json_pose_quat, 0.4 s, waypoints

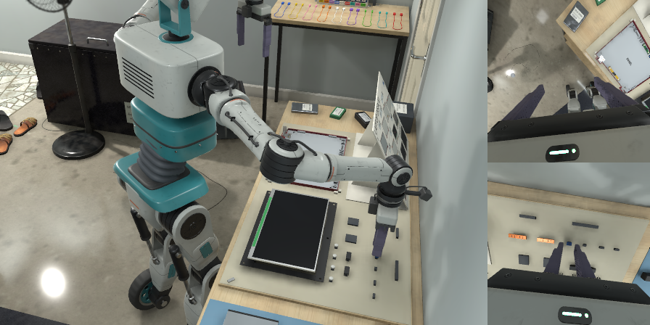R 242 -677 53, 0 0 -100, -82 -57 0, 28. L 475 119 313, 0 0 -100, 0 -100 0, 128. Base. Camera -660 -1162 1003, 53 62 -58, 77 -64 1
{"right": {"position": [0.242, -0.677, 0.053], "rotation": [0.001, -0.885, 0.465, 0.000], "gripper": 0.028}, "left": {"position": [0.475, 0.119, 0.313], "rotation": [0.000, 1.000, 0.001, 0.000], "gripper": 0.128}, "base": [0.000, 0.000, 0.000]}

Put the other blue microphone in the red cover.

{"right": {"position": [0.242, -0.677, 0.032], "rotation": [0.001, -0.887, 0.461, -0.001]}}
